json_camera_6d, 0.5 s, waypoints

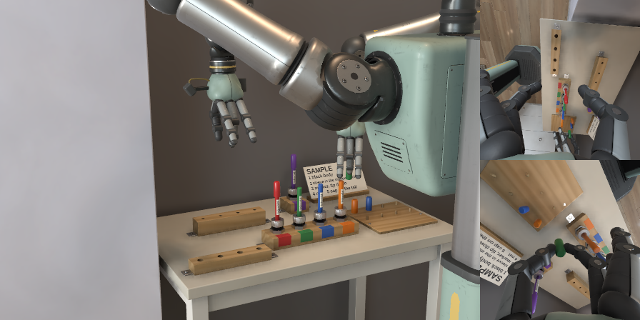R 294 20 1749, 1 98 19, -19 19 -96, 9, tips 0 -14 144, 23 84 143, 0 12 146, -23 85 142. L -34 -52 1490, 3 97 22, -41 -19 89, 59, tips 0 39 144, 23 -103 129, 0 -38 147, -23 -102 129. Base. Camera 647, -2 -96 -27
{"right": {"position": [0.294, 0.020, 1.749], "rotation": [0.982, 0.028, -0.186, -0.187, 0.192, -0.963], "gripper": 0.009, "thumb": [0.000, -0.014, 0.144], "index": [0.023, 0.084, 0.143], "middle": [0.000, 0.012, 0.146], "ring": [-0.023, 0.085, 0.142]}, "left": {"position": [-0.034, -0.052, 1.490], "rotation": [-0.911, 0.116, -0.396, -0.412, -0.192, 0.891], "gripper": 0.059, "thumb": [0.000, 0.039, 0.144], "index": [0.023, -0.103, 0.129], "middle": [0.000, -0.038, 0.147], "ring": [-0.023, -0.102, 0.129]}, "base": [0.000, 0.000, 0.000]}

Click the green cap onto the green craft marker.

{"right": {"position": [0.202, 0.002, 1.669], "rotation": [0.982, 0.027, -0.186, -0.187, 0.190, -0.964], "gripper": 0.000, "thumb": [0.000, 0.016, 0.127], "index": [0.023, 0.081, 0.144], "middle": [0.000, -0.032, 0.113], "ring": [-0.023, 0.085, 0.142]}, "left": {"position": [-0.035, -0.052, 1.490], "rotation": [-0.911, 0.117, -0.396, -0.412, -0.192, 0.891], "gripper": 0.060, "thumb": [0.000, 0.039, 0.145], "index": [0.023, -0.103, 0.129], "middle": [0.000, -0.038, 0.147], "ring": [-0.023, -0.102, 0.130]}, "base": [0.000, 0.000, 0.000]}
